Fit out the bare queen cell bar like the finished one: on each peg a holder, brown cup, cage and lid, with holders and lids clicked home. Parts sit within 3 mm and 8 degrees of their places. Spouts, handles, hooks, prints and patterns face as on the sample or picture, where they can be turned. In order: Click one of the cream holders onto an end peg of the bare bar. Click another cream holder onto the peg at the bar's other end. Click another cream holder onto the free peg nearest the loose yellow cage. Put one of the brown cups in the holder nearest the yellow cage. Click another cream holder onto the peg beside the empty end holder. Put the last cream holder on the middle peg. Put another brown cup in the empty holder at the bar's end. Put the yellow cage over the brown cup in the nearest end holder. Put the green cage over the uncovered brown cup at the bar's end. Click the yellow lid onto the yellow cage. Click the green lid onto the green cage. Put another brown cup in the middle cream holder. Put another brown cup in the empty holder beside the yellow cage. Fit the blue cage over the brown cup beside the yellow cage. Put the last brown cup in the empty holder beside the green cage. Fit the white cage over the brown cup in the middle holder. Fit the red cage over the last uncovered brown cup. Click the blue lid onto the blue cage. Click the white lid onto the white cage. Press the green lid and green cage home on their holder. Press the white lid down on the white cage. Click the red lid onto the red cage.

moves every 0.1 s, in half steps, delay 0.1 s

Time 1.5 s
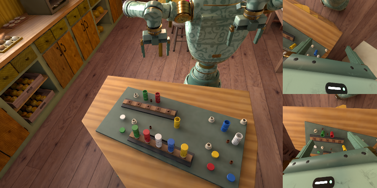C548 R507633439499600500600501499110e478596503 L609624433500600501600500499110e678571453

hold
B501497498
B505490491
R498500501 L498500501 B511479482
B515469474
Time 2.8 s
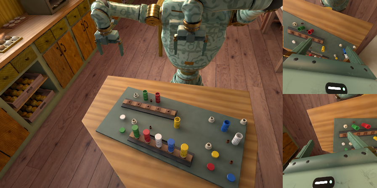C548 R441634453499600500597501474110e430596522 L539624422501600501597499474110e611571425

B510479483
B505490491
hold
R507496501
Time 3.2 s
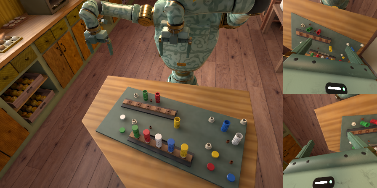C548 R433633456499600500596501471110e423596526 L529624422501600501596499471110e602571422

hold
hold
hold
hold
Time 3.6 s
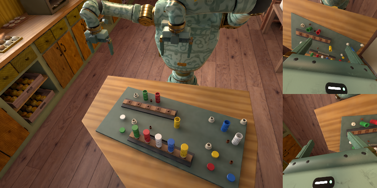C548 R434633456499600500596501471110e424596525 L530624422501600501596500471110e602571422

hold
hold
hold
E504498
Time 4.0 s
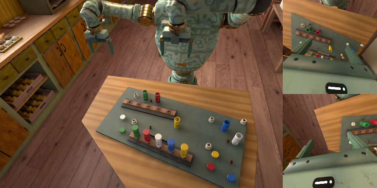C548 R434633456499600500596501471110e424596525 L530624422501600501596500471110e602571422

E524489
E555474
E586458
E604449
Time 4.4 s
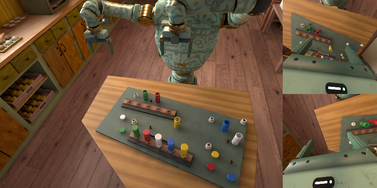C548 R434633456499600500596501471110e424596525 L530624422501600501596500471110e602571422

E603450
E581461
hold
hold
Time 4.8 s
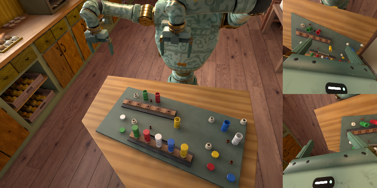C548 R434633456499600500596501471110e424596525 L530624422501600501596500471110e602571422

hold
hold
hold
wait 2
R503504497500492500500 L507506496500508500500
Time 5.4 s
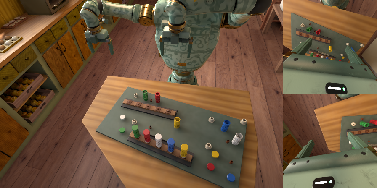C548 R434633456499600500596501471110e424596525 L530624422501600501596500471110e602571422

R505508494500482500500 L514512491500516500500
R508514487500468500500e496514487 L528518481500532500500
R513516481500454500460e497510482 L540524473500546500460
R518520478500442500460 L550528466500558500460
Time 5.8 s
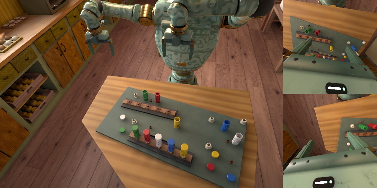C548 R435636454499600500599501488110e423597523 L534627419501600501589500455110e607577418

R519520473500432500460 L555530460500566500460
R519522473500430500467 L558534459500568500464
R519524473500428500500 L558536459499570498500
R521526473500428500500 L558536459499570498500
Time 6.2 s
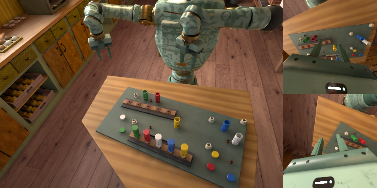C548 R439640448499600500593501537037e423598517 L546634411500600501558501418038e619589412

R519526473497430499500 L557538461499570498500
R519526473497430499500 L557538461500568500500e549570489
R519528473500428500500 L558538459500570500500e548572493
R519528473500428500500 L558540459499570498500e546568498
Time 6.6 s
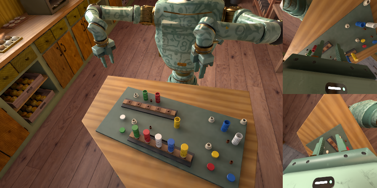C548 R442645443499600500567501574037e423599512 L556641403501600501516501401038e627600410

R519526473500430500500 L558540459497570499500
R519526473498430501500 L557538461500570500500
R519524473498428501500 L557534461500570500500
R519524473500428500500e504506472 L559534461499570498500
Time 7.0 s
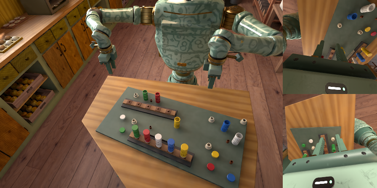C548 R447652436499600500514500599037e424603504 L570651393500600501459501409038e638617411

R519522473500430500500e506508471 L557532461499568498500e534540515
R518520476499436498500 L551528463499562498500e529532514
R515518481499446498500 L543526470500554500500e525526513
R510514486498460501500 L531522480500540500500e518520509
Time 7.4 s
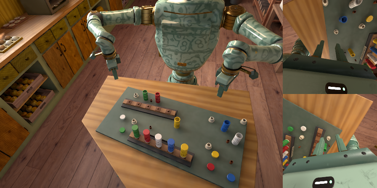C548 R450657431500600501465499594037e425605497 L582657385501600501421501438038e645624414

R506510492498476501500 L521516487498524501500e513510507
R503506497500490500500 L509508495497510499500
hold
R501500502500500500500 L500498500500500500500
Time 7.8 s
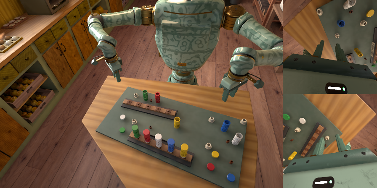C548 R452659429499600500451499587037e426606496 L585660383501600501413501451038e646626414

L500498500
hold
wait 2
L499498503
R501498502
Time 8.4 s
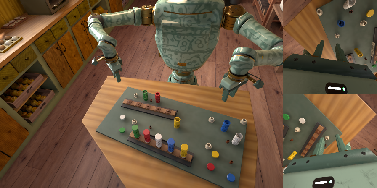C548 R452659429499600500451499587037e426606496 L585660383501600501413501451038e646626414

hold
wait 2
R501496502 L501498502
Re499502503 L501496502e501500497
Re498508501 Le501502496
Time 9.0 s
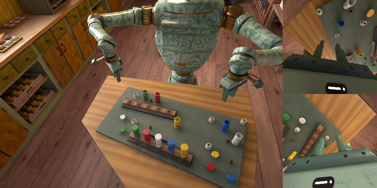C548 R452659429499600500451500587037e425606496 L585660383501600501413501451038e646625414

Re497512499 Le502506493
R500496500e497514499 Le501506491
Re496518499 L501498502e503508491
Re495520497 Le503506489
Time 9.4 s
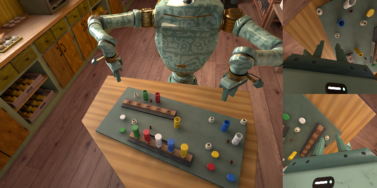C548 R452659429499600500451500587037e425610496 L585660383501600501413501451038e647627413

Re497522497 Le503508489
Re497524497 Le503508489
Re497524497 Le501510489
Re497522497 Le501510489
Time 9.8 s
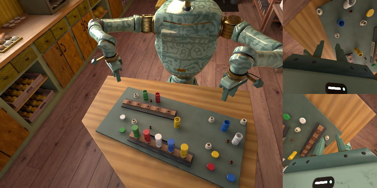C548 R452659429499600500451500587037e424615495 L585660383501600500413501451038e647629410

R501498502e497522497 L501498502e501508489
Re496524495 Le501510489
R500500500e498522494 Le501508491
Re498516494 L501500502e500506494
